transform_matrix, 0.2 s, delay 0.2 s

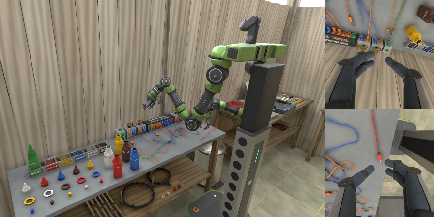R 295 10 118, -7 8 -99, -97 -23 5, 23, tips 0 -21 146, 12 19 147, -12 19 147. L 484 460 329, 42 11 -90, -19 98 3, 22, tips 0 20 145, 12 -19 147, -12 -19 146. Base. Camera -675 1283 902, 71 -60 -38, -63 -78 5
right matrix: 0.223 -0.972 -0.068 0.295 -0.971 -0.228 0.077 0.010 -0.090 0.049 -0.995 0.118; gripper: 0.023; thumb: 0.000 -0.021 0.146; index: 0.012 0.019 0.147; middle: -0.012 0.019 0.147
left matrix: -0.885 -0.191 0.424 0.484 -0.158 0.981 0.114 0.460 -0.437 0.034 -0.899 0.329; gripper: 0.022; thumb: 0.000 0.020 0.145; index: 0.012 -0.019 0.147; middle: -0.012 -0.019 0.146
base: 0.000 0.000 0.000

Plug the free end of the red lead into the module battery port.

right matrix: 0.290 -0.954 -0.074 0.289 -0.953 -0.295 0.071 0.021 -0.090 0.050 -0.995 0.084; index: 0.012 0.020 0.147
left matrix: -0.885 -0.191 0.424 0.484 -0.157 0.981 0.114 0.460 -0.437 0.034 -0.899 0.329; gripper: 0.023; thumb: 0.000 0.021 0.146; index: 0.012 -0.019 0.146; middle: -0.012 -0.020 0.147
